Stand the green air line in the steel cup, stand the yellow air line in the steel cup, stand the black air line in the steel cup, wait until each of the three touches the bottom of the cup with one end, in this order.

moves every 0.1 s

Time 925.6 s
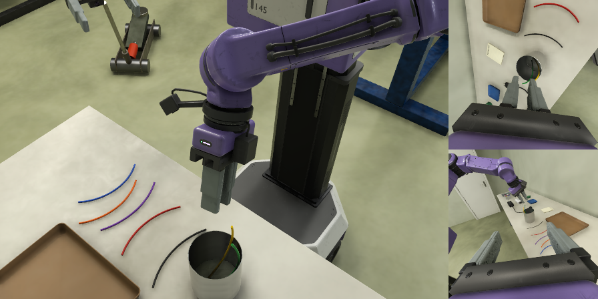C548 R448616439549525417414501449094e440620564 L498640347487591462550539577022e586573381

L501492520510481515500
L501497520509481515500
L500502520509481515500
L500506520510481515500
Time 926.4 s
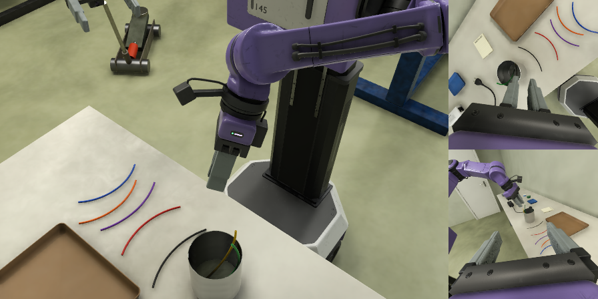C548 R448616439549526417414501449094e440620564 L498643360470591472501529596022e596578378

L496523520510481516500
L496526519509481516500
L495532518509481516500
L493537517509481515500
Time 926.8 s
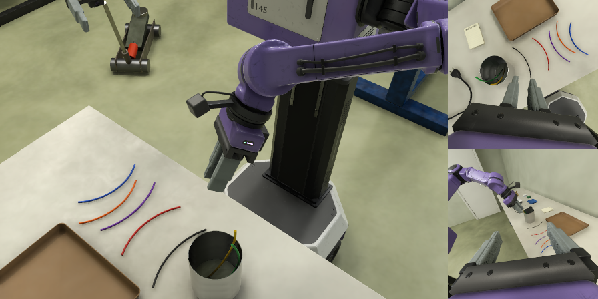C548 R448616439549526417414501449094e440620564 L496652366460588474476518596022e599583375

L491546514510482515500
L489552511509483514500
L489553506508486512500
L489549502505489509500
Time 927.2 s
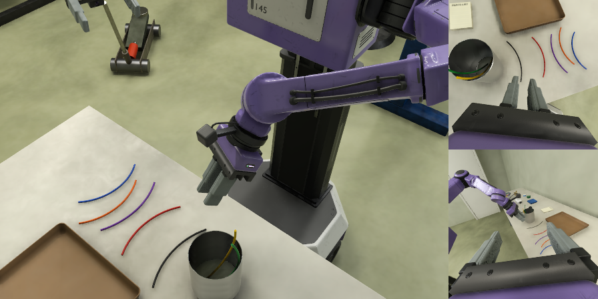C548 R448616439549526417414501449094e440620564 L493667369453584474458504591022e597591372

L492539499503493506500
L494528498502496504500
L496517498
hold
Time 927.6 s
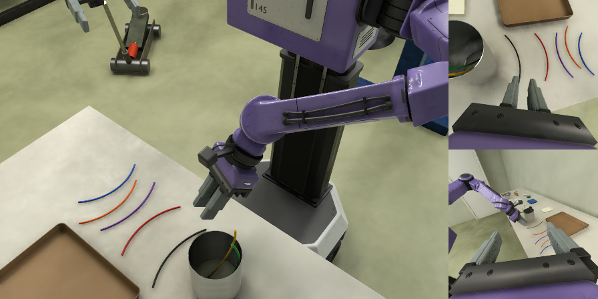C548 R448616439549526417414501449094e440620564 L491676368451583474453500589022e594597370

hold
hold
hold
L497508497
L494517493
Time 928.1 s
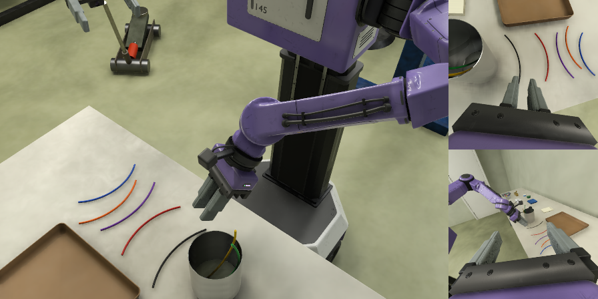C548 R448616439549526417414501449094e440620564 L490677368450583474453500589022e593597370

L492525490
L491527489
L492524492
L495518495
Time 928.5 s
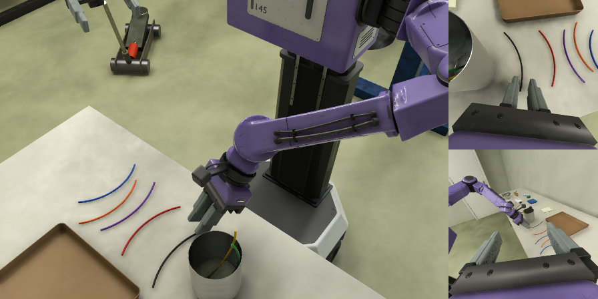C548 R448616438549526417414501449094e440620564 L488685365451583474453500588022e589601370

L497511498
L499507499
hold
hold
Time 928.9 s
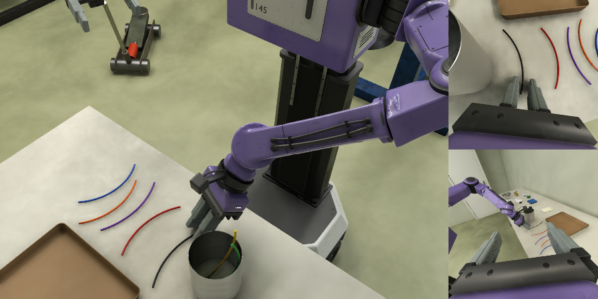C548 R448616439549526417414501449094e440620564 L487688364450583474453500589022e588603369

hold
L500501500500500500478
hold
hold
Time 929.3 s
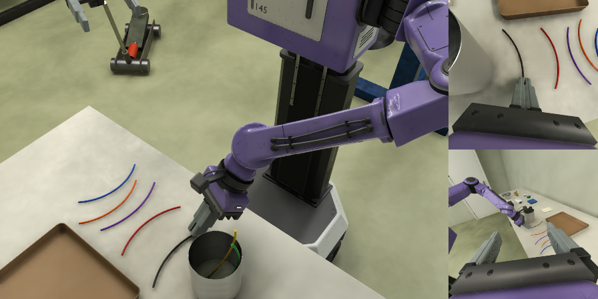C548 R448616439549526417414501449094e440620564 L487688364450583474454500589002e588603369

hold
hold
hold
L501491500500501499507
L502479501499502498500
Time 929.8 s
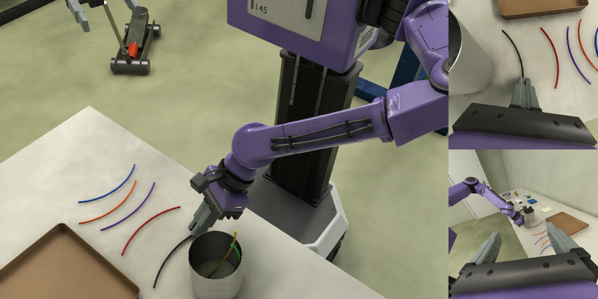C548 R448616438549526417414501449094e440620564 L487687364450583474454500589003e588603369

L503462501498504497507
L504450502497506495500
L505439501496508494500
L506432501496510492500
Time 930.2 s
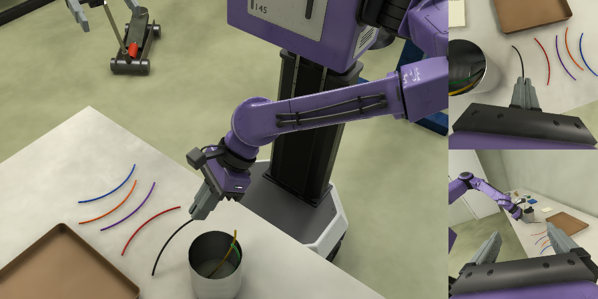C548 R448616439549525417414501449094e440620564 L488671365453584474460506591003e591595371

L507428499495512490500
L508427497494515488500
L509430494493517486500
L510434492492518485500
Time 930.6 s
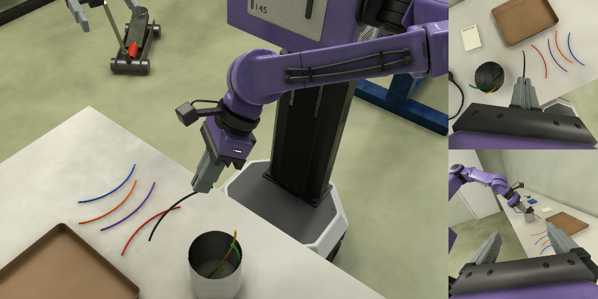C548 R448616439549525417414501449094e440620564 L491649363460588475476516596003e595583375

L509443490491519485500
L509451488491519485500
L509459486491520485500
L509466484491520484500
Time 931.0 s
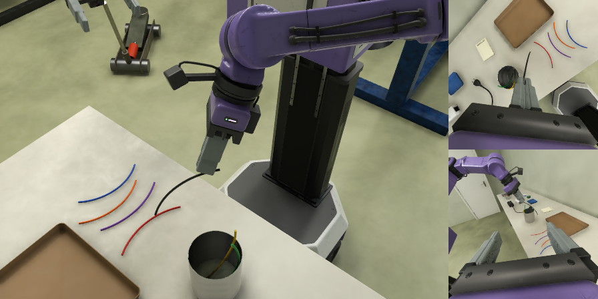C548 R448616439549525417414501449094e440620564 L494634359469591473500528596003e595575379

L508472484491520484500
L508477483491519484500
L508480482491519485500
L509483481491519485500
